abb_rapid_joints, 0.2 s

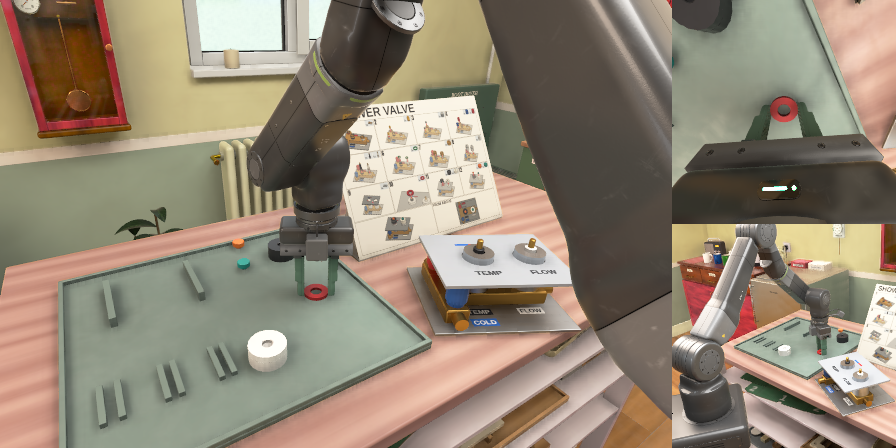R joints -39 52 81 0 47 35, 519 288 22, 0 0 -100, 8 -100 0, 39. Torso joints 491. Base. Camera -36 252 418, 89 1 -45, 3 -100 3
MoveAbsJ [-39.0,51.8,81.3,0.0,46.6,34.6], vmax, fine, tool0;
g_MoveTo 38.8;
Set_torso [490.6];
Set_base [0.0,0.0,0.0];

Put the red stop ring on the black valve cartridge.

MoveAbsJ [-38.4,49.4,81.8,0.0,48.5,34.0], vmax, fine, tool0;
g_MoveTo 0.0;
Set_base [-0.1,0.0,0.0];
